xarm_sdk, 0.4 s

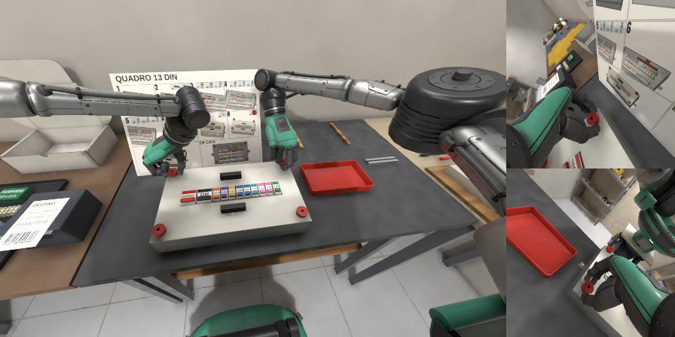R 497 -166 78, 0 0 -100, -98 -20 0, 22, tips 15 28 125, 24 65 126, 6 65 125, -10 40 66, -22 39 59. L 499 153 77, 0 0 -100, -14 -99 0, 21, tips 15 -28 125, 24 -64 126, 7 -65 126, -10 -40 66, -21 -39 60. Base. Head -9 38. Camera 144 -13 426, 69 -12 -72, -15 -99 2
right.set_servo_cartesian([497.4, -165.7, 77.7, 179.7, -0.2, -78.2])
right.set_gripper_position(194)
right.move_thumb(14.9, 28.1, 124.8)
right.move_index(23.9, 65.0, 125.5)
right.move_middle(6.4, 65.1, 125.1)
right.move_ring(-10.1, 40.4, 66.1)
right.move_little(-21.6, 39.4, 59.4)
left.set_servo_cartesian([498.8, 152.7, 76.7, -179.9, 0.1, -8.0])
left.set_gripper_position(190)
left.move_thumb(14.9, -28.2, 124.6)
left.move_index(24.0, -64.2, 126.0)
left.move_middle(6.6, -65.1, 126.0)
left.move_ring(-10.5, -39.8, 66.3)
left.move_little(-21.1, -38.7, 59.7)
base.move(0.0, 0.0, 0.0)
head.move(-8.9, 38.1)

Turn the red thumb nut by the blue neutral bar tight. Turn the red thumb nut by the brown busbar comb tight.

right.set_servo_cartesian([497.4, -165.9, 77.7, 179.9, -0.5, -78.4])
right.set_gripper_position(26)
right.move_thumb(18.8, 61.6, 110.8)
right.move_index(21.4, 48.5, 118.9)
right.move_middle(5.7, 49.9, 118.4)
right.move_ring(-10.1, 40.3, 60.9)
right.move_little(-20.6, 39.4, 56.4)
left.set_servo_cartesian([498.7, 152.1, 76.1, -180.0, 0.2, -8.3])
left.set_gripper_position(32)
left.move_thumb(19.0, -58.6, 111.0)
left.move_index(21.6, -50.9, 120.0)
left.move_middle(5.3, -51.6, 118.9)
left.move_ring(-10.2, -40.3, 61.7)
left.move_little(-20.3, -39.3, 55.1)
base.move(0.1, 0.0, 0.0)
head.move(-8.8, 38.0)
